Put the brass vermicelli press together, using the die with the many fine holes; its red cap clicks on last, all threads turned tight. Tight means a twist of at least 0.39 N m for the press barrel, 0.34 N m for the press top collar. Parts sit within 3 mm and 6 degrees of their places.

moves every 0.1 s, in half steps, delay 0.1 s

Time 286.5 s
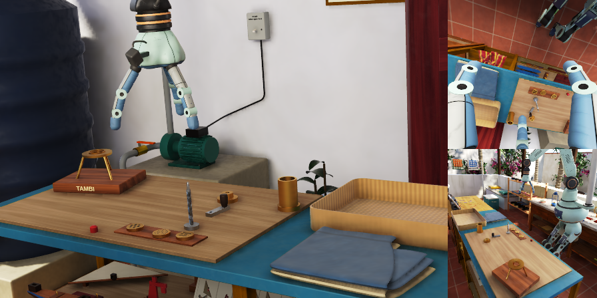C513 R473556570501600501433500574142t500418647i571541647m429541647e406443547

hold
B501501501
B503505503
B507511507
B510516511
B513521514
B515525516
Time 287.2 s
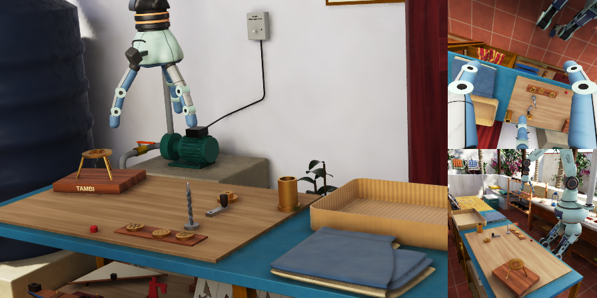C513 R472556576501600501432500573142t500418647i571541647m429541647e405443552

B518529518
B520531520
B521534522
B522536524
B522536524
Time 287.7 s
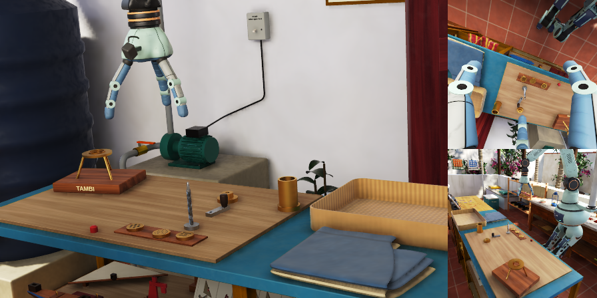C513 R465556602501600501427500568142t500418647i571541647m429541647e400443573

B522537524
B521536523
B521535523
B520532521
B518529519
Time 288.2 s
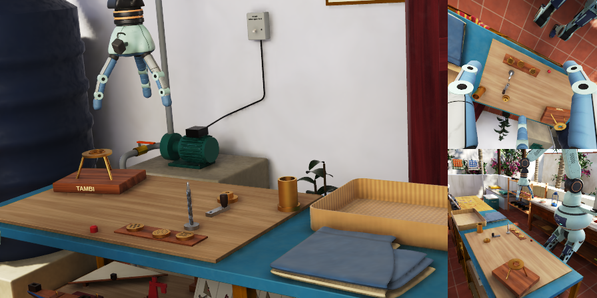C513 R453556632501600500421500561142t500418647i571541647m429541647e391443597

B516525517
B513521514
B510517511
B508513508
B505507505
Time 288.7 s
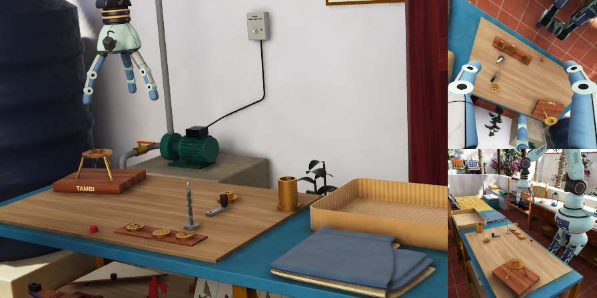C513 R444556652501600500417500556142t500418647i571541647m429541647e385443613

hold
hold
hold
hold
hold
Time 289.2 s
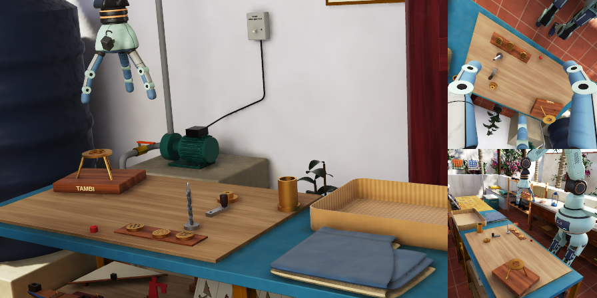C513 R443556654500600501417500555142t500418647i571541647m429541647e384443615

hold
hold
R503506498500502500500t500509500i492495500m508495500
R504516495500504500500t500512500i490494500m510494500
R511530491500508500500t500511500i491495500m509495500
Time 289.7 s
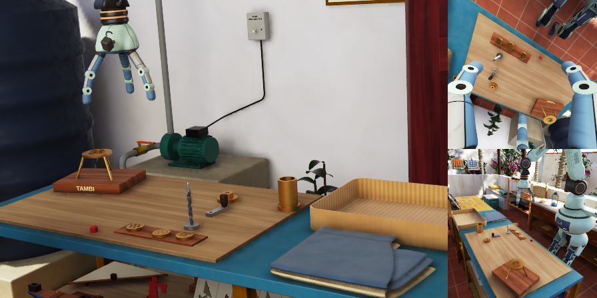C513 R443557654501600501417500556142t500421647i569540647m431540647e384444615

R517544486500512500500t500508499i491495499m509495499
R522562481500516500500t500506500i491495500m509495500
R526576477500520500500t500505500i491495500m509495500
R529588475500522500500t500506500i490494500m510494500
R531596474500524500500t500507500i490494500m510494500
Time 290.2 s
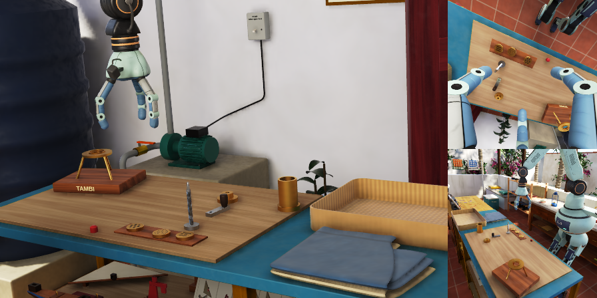C513 R449573649500600501426500568106t500436647i552530647m448530647e393448619

R530600476499526498500t500508500i490494500m510494500
R527600478499526498500t500508500i490494500m510494500
R523604480500526500500t500508500i490494500m510494500
R520602482499526498500t500508500i489494500m511494500
R516596487499524498500t500508500i489494500m511494500
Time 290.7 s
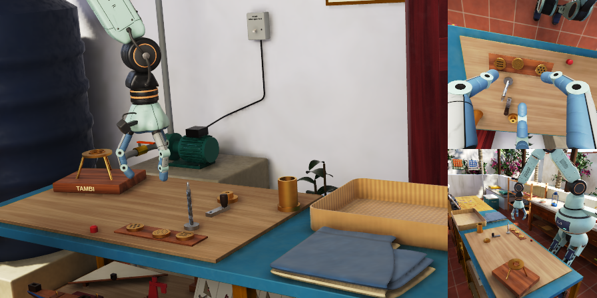C513 R457601643499600500445500583075t500448647i537521647m463521647e413463626

R509586491500522500500t500511500i495497500m505497500
R504572495501518497500t500512500i496498500m504498500
R501558497501512497500t500512500
R502536499500508500500t500503499i493496498m507496498
R500520500500506500500t500513496i480488492m520488492
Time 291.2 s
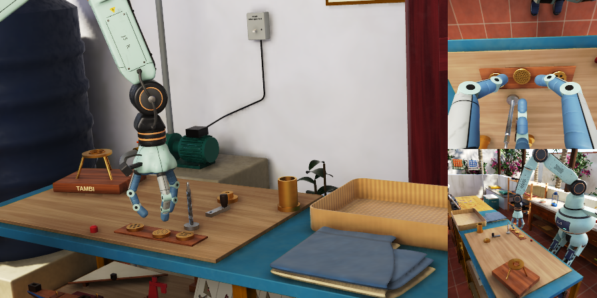C513 R459621641500600500460500591051t500465647i528516647m472516647e426479630

R500510500t500506499i493496498m507496498
Rt500516496i487492494m513492494
R500500500t500496502i512507504m488507504
Rt500494502i512507504m488507504
hold
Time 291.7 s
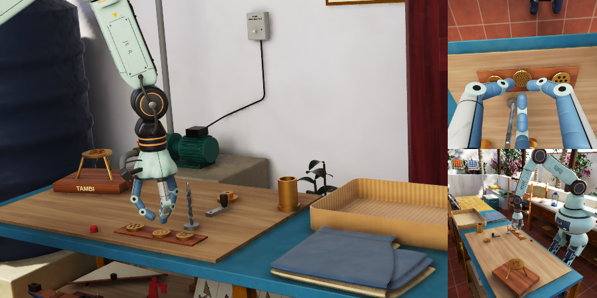C513 R459623641500600500461500592022t500477644i515508642m485508642e427481631

hold
hold
hold
R499506498
R499514498
R499524498
